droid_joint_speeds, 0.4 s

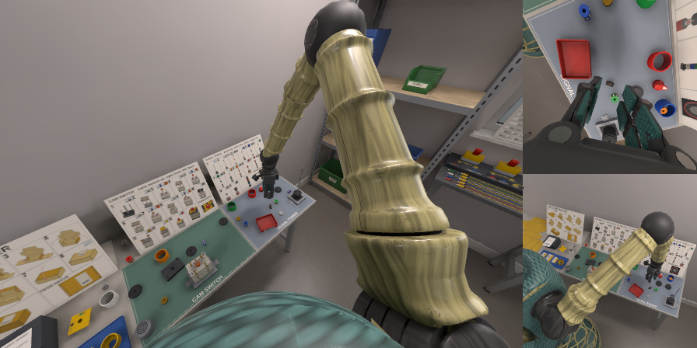R joints 127 12 2 106 -23 -23 117, 712 -292 148, 0 1 -100, 97 -25 -1, 38. Torso joints 742. Base. Camera 129 -31 838, 70 -27 -66, -36 -93 0

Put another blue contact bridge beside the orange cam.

[-0.16, 0.14, -0.23, -0.46, 0.47, -0.21, 0.54, 0.66, -0.001, 0.000, 0.000, 0.000]
